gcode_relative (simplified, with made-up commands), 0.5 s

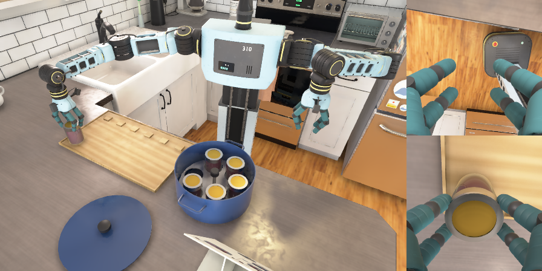R 450 -605 99, 1 0 -100, 11 99 0, 45, tips 20 -30 130, 19 31 130, -19 32 131, -19 -32 131. L 328 302 219, 0 0 -100, -5 -100 0, 38, tips 18 27 131, 19 -27 131, -19 -27 131, -19 27 131. Base. Camera 1111 175 754, -74 -23 -64, -30 95 1

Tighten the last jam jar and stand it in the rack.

T1 G91 G1 X2.0 Y-0.8 Z9.2 A-0.1 B-0.7 C3.6 S30.3
T2 G91 G1 X1.1 Y-1.5 Z0.0 A0.0 B0.0 C0.0 S37.8
